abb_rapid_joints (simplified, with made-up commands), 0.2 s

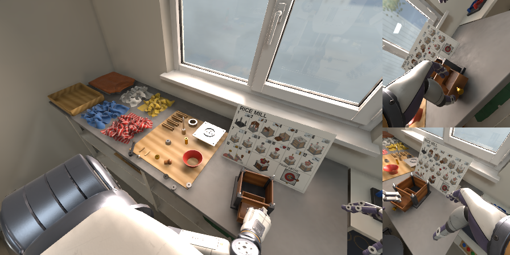R joints 29 46 -28 99 78 -66 2, 533 -199 221, -22 37 -90, 86 51 0, 96, tips 15 -12 123, 21 106 124, 4 106 125, -13 107 122, -28 104 102. L joints 1 12 -59 111 -44 -79 51, 403 19 89, 31 22 -93, -95 12 -29, 58, tips 15 -10 124, 23 -83 125, 6 -84 126, -10 -40 62, -21 -39 57. Torso joints 888. Base. Camera 110 56 754, 53 49 -69, 68 -74 0
T_ROB_R: MoveAbsJ [28.8,45.7,-28.2,98.5,78.3,-66.1,1.6], v10, fine, tool0;
T_ROB_R: g_MoveTo 96.0;
T_ROB_R: Set_thumb [15.0,-12.1,123.1];
T_ROB_R: Set_index [21.1,105.7,124.2];
T_ROB_R: Set_middle [4.0,106.4,125.3];
T_ROB_R: Set_ring [-12.5,106.7,121.6];
T_ROB_R: Set_little [-28.1,104.4,102.2];
T_ROB_L: MoveAbsJ [1.3,12.3,-59.0,110.9,-43.7,-78.6,50.9], v10, fine, tool0;
T_ROB_L: g_MoveTo 58.2;
T_ROB_L: Set_thumb [14.7,-10.3,124.4];
T_ROB_L: Set_index [23.1,-83.4,125.3];
T_ROB_L: Set_middle [6.4,-83.6,125.6];
T_ROB_L: Set_ring [-9.8,-40.5,61.7];
T_ROB_L: Set_little [-21.3,-38.7,57.2];
Set_torso [887.7];
Set_base [0.0,0.0,0.0];

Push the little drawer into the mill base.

T_ROB_R: Set_thumb [14.9,-12.0,123.1];
T_ROB_R: Set_index [21.1,105.6,124.3];
T_ROB_R: Set_ring [-12.6,106.7,121.6];
T_ROB_R: Set_little [-28.2,104.3,102.2];
T_ROB_L: MoveAbsJ [3.8,18.6,-63.6,112.9,-40.7,-71.1,38.5], v150, fine, tool0;
T_ROB_L: g_MoveTo 59.1;
T_ROB_L: Set_thumb [15.0,-9.5,124.3];
T_ROB_L: Set_index [23.1,-84.1,125.2];
T_ROB_L: Set_middle [6.4,-84.2,125.6];
T_ROB_L: Set_ring [-9.8,-40.4,63.4];
T_ROB_L: Set_little [-20.9,-38.8,58.8];
Set_base [0.0,-0.1,0.0];
